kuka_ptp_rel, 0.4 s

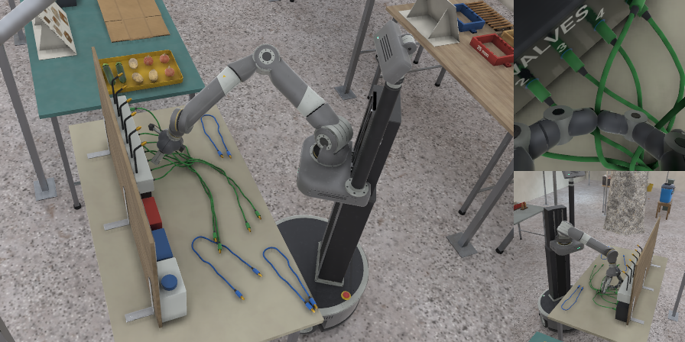R joints 32 59 61 96 112 -64 4, 741 65 890, 39 -11 -91, -24 -97 1, 0, tips 0 -14 159, 30 107 171, 0 7 160, -30 94 176. Torso joints 742. Base. Camera 231 1498 2454, 5 -68 -73, -98 -17 9

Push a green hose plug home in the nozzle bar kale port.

PTP_REL {A1 -2.49, A2 -3.57, A3 -0.22, A4 1.80, A5 1.97, A6 -5.04, A7 3.12}
